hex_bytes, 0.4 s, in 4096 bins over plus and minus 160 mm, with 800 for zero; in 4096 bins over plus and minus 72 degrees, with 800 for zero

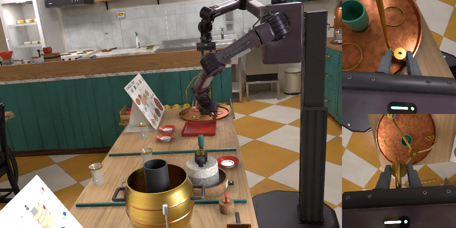R 188 325 1990, -1 100 0, -99 -1 14, 32. L 194 616 1859, 35 71 61, 87 0 -50, 29. Base. Camera 651, -3 30 95, 100 10 0

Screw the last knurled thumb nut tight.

80A7FC7FC800800800CD8818832801B538034B3BD8800800800
